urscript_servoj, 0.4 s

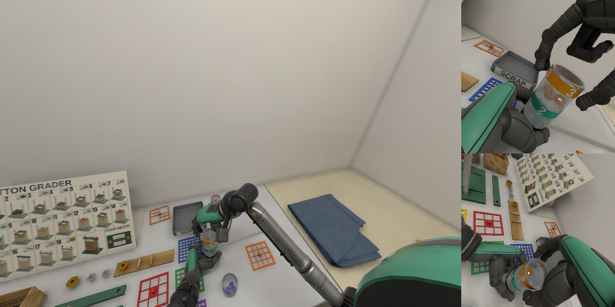R joints 11 20 -17 121 -144 85 165, 415 -98 137, 0 1 -100, 69 72 0, 57, tips 15 10 125, 24 82 126, 7 82 126, -9 39 63, -21 39 57. L joints 16 22 -66 96 -46 -33 151, 416 -114 45, 30 -86 -40, -94 -33 0, 26, tips 15 -24 123, 23 -62 124, 7 -68 124, -11 -43 55, -22 -42 51. Torso joints 333. Base. Camera 104 -35 617, 80 -35 -48, -39 -92 2
servoj([0.1856, 0.3551, -0.2896, 2.1197, -2.5060, 1.4914, 2.8829]) # right
rq_move(104) # right
set_thumb([0.015, 0.010, 0.125]) # right
set_index([0.024, 0.082, 0.126]) # right
set_middle([0.007, 0.082, 0.126]) # right
set_ring([-0.009, 0.039, 0.063]) # right
set_little([-0.021, 0.039, 0.057]) # right
servoj([0.2849, 0.3823, -1.1535, 1.6696, -0.8065, -0.5681, 2.6300]) # left
rq_move(187) # left
set_thumb([0.015, -0.024, 0.123]) # left
set_index([0.023, -0.062, 0.124]) # left
set_middle([0.007, -0.068, 0.124]) # left
set_ring([-0.011, -0.043, 0.055]) # left
set_little([-0.022, -0.042, 0.051]) # left
set_torso([0.333])
set_base([0.000, 0.000, 0.0000])

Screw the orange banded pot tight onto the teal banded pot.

servoj([0.4274, 0.4139, -0.3653, 1.8316, -2.0165, 1.6616, 2.2127]) # right
rq_move(102) # right
set_index([0.024, 0.083, 0.126]) # right
set_middle([0.007, 0.083, 0.126]) # right
set_ring([-0.009, 0.039, 0.066]) # right
set_little([-0.021, 0.039, 0.060]) # right
servoj([0.2796, 0.3793, -1.1490, 1.6633, -0.8173, -0.5593, 2.6449]) # left
rq_move(227) # left
set_thumb([0.016, -0.054, 0.113]) # left
set_index([0.022, -0.051, 0.120]) # left
set_middle([0.005, -0.050, 0.116]) # left
set_ring([-0.010, -0.043, 0.056]) # left
set_little([-0.021, -0.041, 0.052]) # left
